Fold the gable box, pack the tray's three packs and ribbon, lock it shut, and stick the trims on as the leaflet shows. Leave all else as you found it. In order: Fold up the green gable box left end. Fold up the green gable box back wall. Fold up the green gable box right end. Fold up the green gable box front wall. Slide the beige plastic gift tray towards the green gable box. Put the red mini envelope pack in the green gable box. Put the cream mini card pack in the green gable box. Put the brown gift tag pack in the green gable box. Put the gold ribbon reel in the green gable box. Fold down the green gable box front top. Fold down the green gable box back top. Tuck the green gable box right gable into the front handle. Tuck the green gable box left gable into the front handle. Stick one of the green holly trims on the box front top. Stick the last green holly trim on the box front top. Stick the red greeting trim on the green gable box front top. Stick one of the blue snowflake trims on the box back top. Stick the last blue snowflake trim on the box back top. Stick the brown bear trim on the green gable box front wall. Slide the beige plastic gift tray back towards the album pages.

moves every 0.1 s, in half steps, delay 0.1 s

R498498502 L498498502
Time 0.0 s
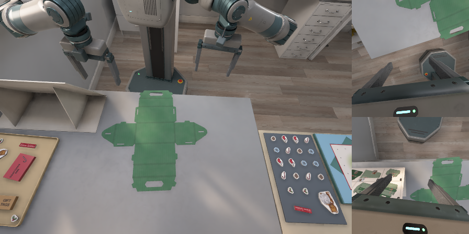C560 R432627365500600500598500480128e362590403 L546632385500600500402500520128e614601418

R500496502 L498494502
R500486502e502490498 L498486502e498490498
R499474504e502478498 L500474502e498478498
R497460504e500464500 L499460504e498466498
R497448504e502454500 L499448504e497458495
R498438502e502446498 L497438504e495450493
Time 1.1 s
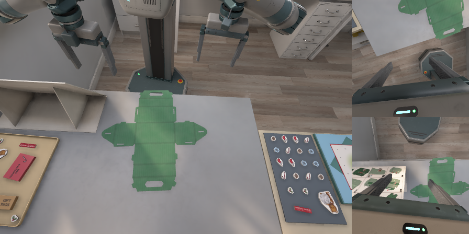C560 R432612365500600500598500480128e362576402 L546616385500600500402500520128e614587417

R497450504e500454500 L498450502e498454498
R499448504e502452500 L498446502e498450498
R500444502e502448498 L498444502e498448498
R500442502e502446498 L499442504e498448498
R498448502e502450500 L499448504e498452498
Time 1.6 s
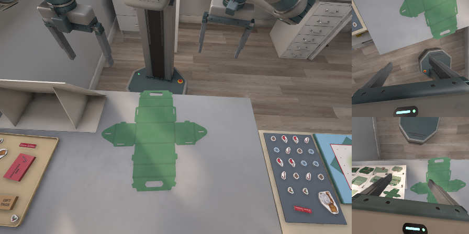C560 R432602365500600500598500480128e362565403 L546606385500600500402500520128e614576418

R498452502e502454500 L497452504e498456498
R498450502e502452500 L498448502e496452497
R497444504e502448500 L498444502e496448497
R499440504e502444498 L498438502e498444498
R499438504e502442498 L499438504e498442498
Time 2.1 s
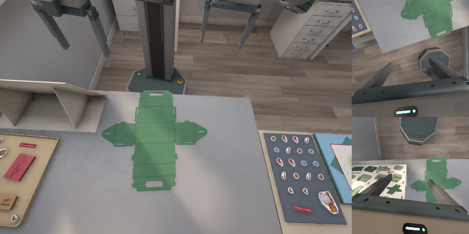C560 R432591365500600500598500480128e362554403 L546595385500600500402500520128e614566418

R499444504e502446498 L499442504e498446498
R498448502e502450500 L499448504e498452498
R498456502e500456500 L498456502e498456500
R498466502e500464500 L498466502e500460502
hold
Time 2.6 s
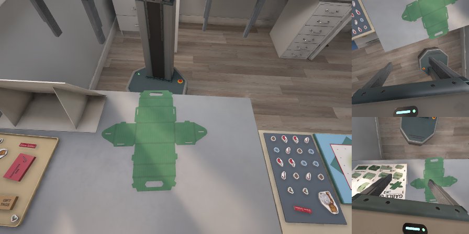C560 R432580365500600500598500480128e362543403 L546584385500600500402500520128e614554418

hold
hold
hold
hold
hold
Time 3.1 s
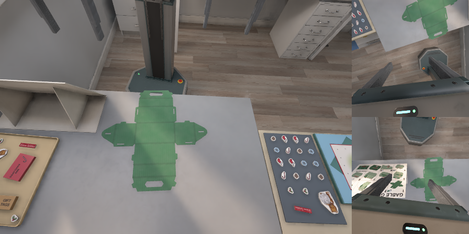C560 R432578365500600500598500480128e362541403 L546582385500600500402500520128e614551418

hold
B500504500
B501512500
B501523500
B502533500
B502543500
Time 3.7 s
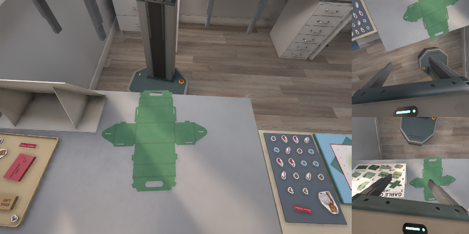C560 R435578364500600500598500480128e366540402 L549582384501600500402500520128e619551417

B503551500
B503557500
B504562499
B504566499
B504568500
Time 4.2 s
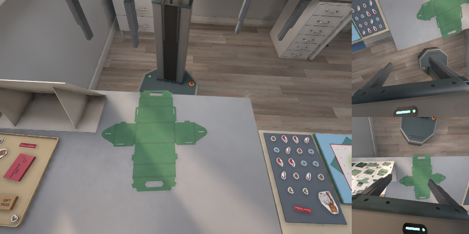C560 R461578357500600500598500480128e392540395 L575582377500600500402500520128e644551411

B504569500
B504568500
L497496504 B503566500
B503561500
B503556500
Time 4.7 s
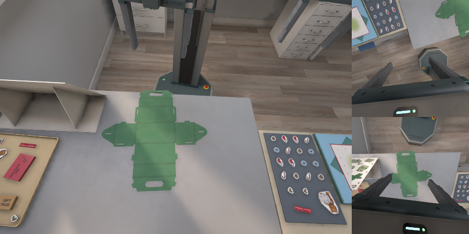C560 R495578348500600500598500480128e425540386 L609582368500600500402500520128e677551402

B503549500
B502541500
B502532499
B501522500
B501511500
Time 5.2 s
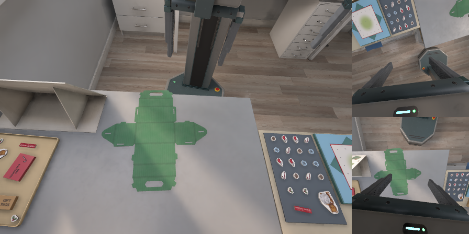C560 R518578343500600500598500480128e447540381 L632582362500600500402500520128e700551395

hold
hold
hold
hold
hold
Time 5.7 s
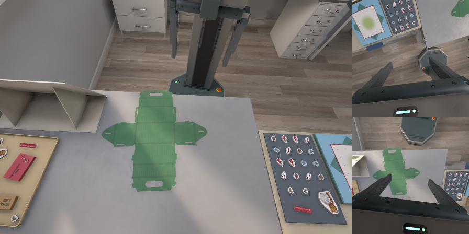C560 R519578342500600500598500480128e450540380 L633582362500600500402500520128e703551394

hold
hold
hold
hold
hold
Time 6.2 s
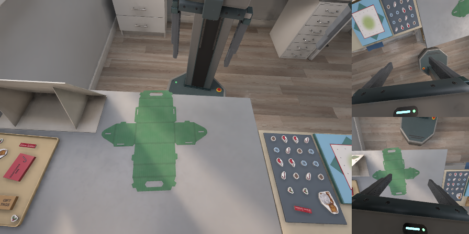C560 R520578342500600500598500480128e450540380 L634582362500600500402500520128e703551395

hold
hold
E490503
E464512
E431522
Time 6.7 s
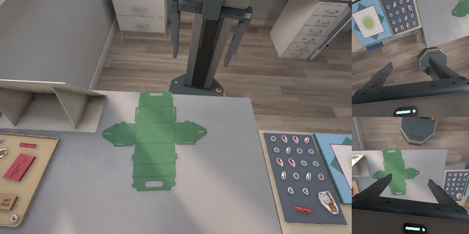C560 R520578342500600500598500480128e450540380 L634582362500600500402500520128e703551395

E403531
E392535
E404531
E434521
hold
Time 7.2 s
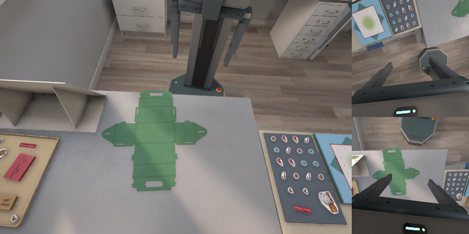C560 R520578342500600500598500480128e450540380 L634582362500600500402500520128e703551395

hold
hold
hold
hold
hold
R489514500498518494500e475496513 L474512496500508500500e490500482
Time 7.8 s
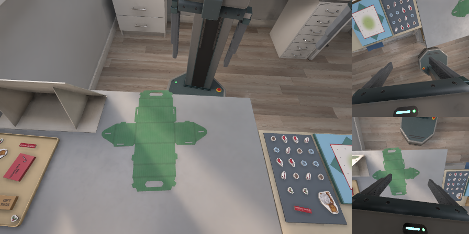C560 R520578342500600500598500480128e450540380 L634582362500600500402500520128e703551395

R480532500496538486500e445488528 L449528487500516500500e475498463
R466554497497562477500e413488546 L415548476500528500500e459494439
R457566497496574471497e405514556 L393560468500534500500e446488425
R455572496498582466500e405546563 L378570465500540500500e430488415
R457574497501586462495 L375574462498540501500e415510410
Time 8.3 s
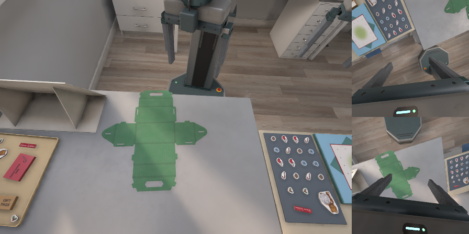C560 R515587341511599496585488449125e439539386 L621590357500600501406500535128e697550387

R457572497508586462500 L375576462498542501500e405530410
R457574497511584460500 L375576462498542501500
R456574495516582461500 L372576461498542501500
R456574495517582458496 L372576461499542503500
R457572497521580458500 L370578462499542503500
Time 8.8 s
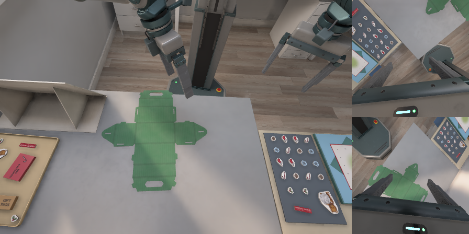C560 R507602340533594489535477409119e422554400 L595606349501600501421500561128e678555369

R457572497523578457500 L372578461499542503500
R457572497527576456500 L372578461496542502500
R456572495530574454496 L374578461496542502500
R455572496534572453500 L374578461496542502500
R455570496538570451500 L374578461498542501500
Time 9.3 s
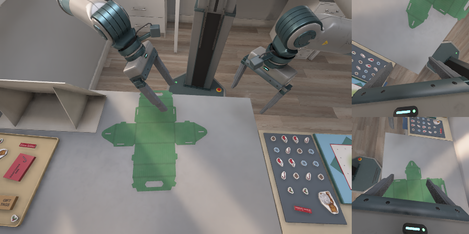C560 R498618338553583481476494403115e412569418 L569622341500600501442500582128e654565357

R457570497540568452500 L374578461499542503500
R459568496542564451496 L374578461499542503500e374528480
R463560496540556457500 L374576461499542503500
R468550496534544462500 L376576460496542502500
R480530498522528475500 L377576462496542502500
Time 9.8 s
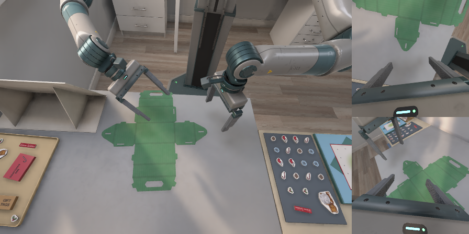C560 R489632337569568475440534428111e409580431 L543639332501600501469499595128e628572352

L381574462497540503500
L396564466499534503500
R503498501 L416552473499528503500
L450532485
hold
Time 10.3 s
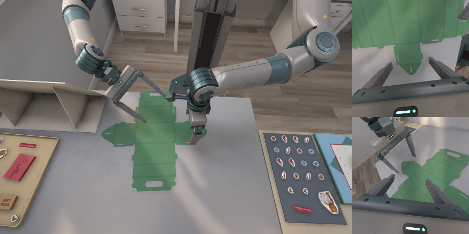C560 R487635337572564474437544436111e409584434 L520653325501600501496499600128e599576354

hold
hold
L503498501498500501500
hold
hold
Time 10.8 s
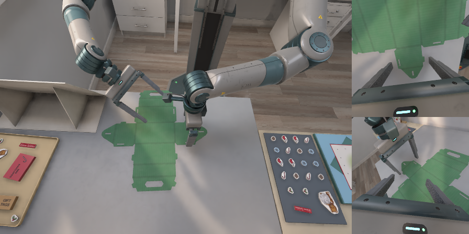C560 R487635337572564474437544436111e409584434 L519654325500600500496500600128e599577354

L501498502
hold
R506496504 L503496503
hold
hold
hold
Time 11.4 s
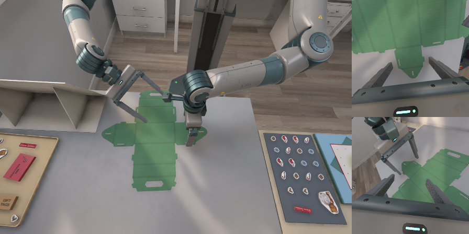C560 R487635337572564474437544436111e409584434 L519653325500600500496500600128e599577354

hold
L502516504
L504534505500500500495
L504546505
L503544503
L503530503
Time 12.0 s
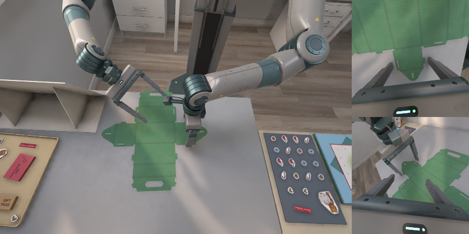C560 R487635337572564474437544436111e409584435 L519659325500600500496500600123e598579355

hold
hold
hold
hold
hold
L503504501500500500490
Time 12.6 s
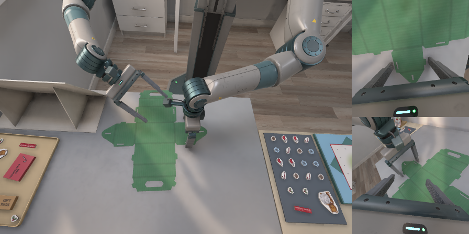C560 R487635337572564474437544436111e409584434 L519661325500600500496500600123e598581356

hold
hold
hold
hold
L503504501500500500495
hold
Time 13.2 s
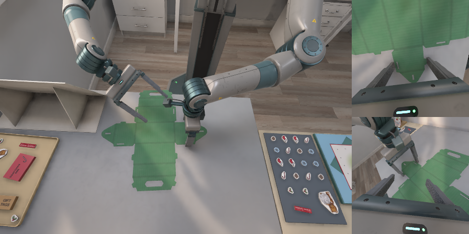C560 R487635337572564474437544436111e409584434 L519661325500600500496500600113e598581356

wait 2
L503496503
R502500499 L507492501
R510512489 L526490500500506500500
R519524474 L551490498500510500500e546490491
R527538462 L576492495501516502500
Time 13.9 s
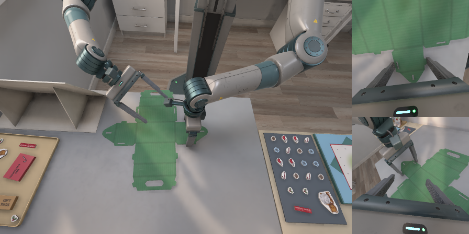C560 R488636336572564474437544436111e409584434 L521660325500600500498500600112e599581355

R530546454 L593494493501520502500
R532550453 L599496492501522502500
R532550453 L602496493500522500500
R531548456 L602496493500522500500
R526542460 L602496493500524500500
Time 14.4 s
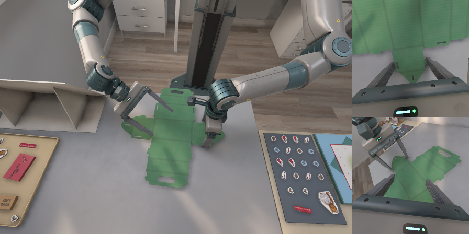C560 R493646327572564474438544436111e417590425 L539660323499600500512500599112e617579354

R519528472 L601498491502524499500
L601496491502522499500e581482506
L597492493500522500500
R503498501 L592486495498522501500
L571480498492516501500
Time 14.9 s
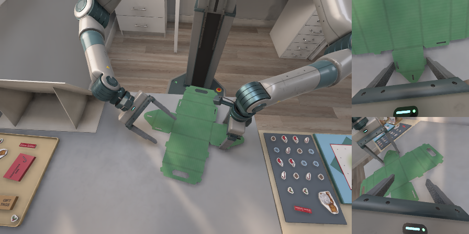C560 R496651322572564474437544436111e423593420 L560659321499600500528500596112e635577355

L548474499485510504500
L526464500477504508500
R504498500 L513460501475502508500
R524498494 L504468500482500508500
R549498483 L501482502
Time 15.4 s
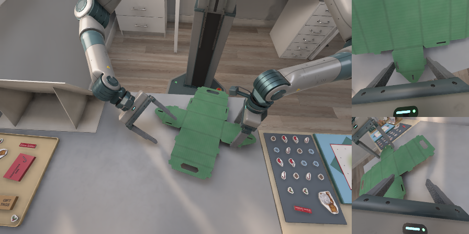C560 R497651322572564474437544436111e423593420 L568653321495599487534514593112e649573358

R578500473
R594500466
R595500468e553502447
R582498473 L501500502
R552496484 L501516502507500497500
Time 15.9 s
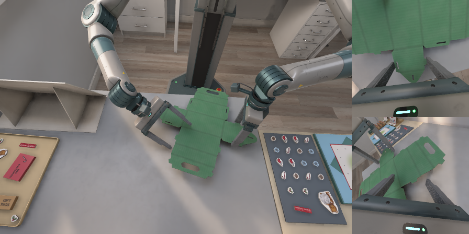C560 R513651316572564474437544436111e431594413 L568652320494599485534516593112e652573359

R525496493 L501534502517500493500
L499550503524500490500
R501500502498498501500 L499552503525502492500
R504506505487488506500 L499538503517502495500
R508512508473476509500
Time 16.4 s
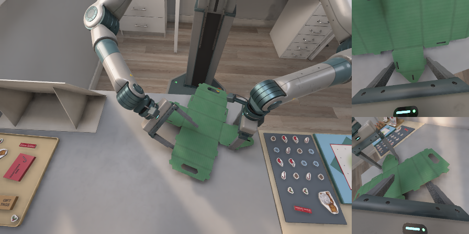C560 R517651314572564474437544435111e434594409 L568660320499600498534502594112e646575357

R512520512456464515500
R513526516447454518500
R516526517443450520500 L501502502499500498500
R516522517447454519500
R523518527464466513500
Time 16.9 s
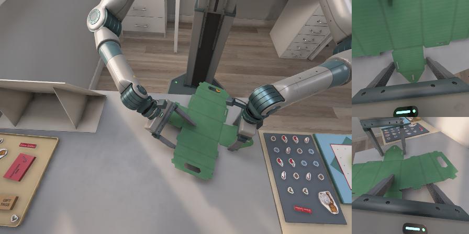C560 R519655316572564473455512411111e436597411 L568661320500600500534500594112e643576357

R528514536482482508480
R530508539
R528504540500498500463
R519502529
R512500517500498500460
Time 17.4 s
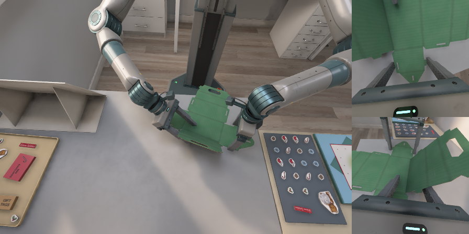C560 R524658323572564473465500406075e435600414 L568661320500600500535500594112e643576357

R504498505500500500460
R501498502500500500460
R500498500500500500465
hold
hold
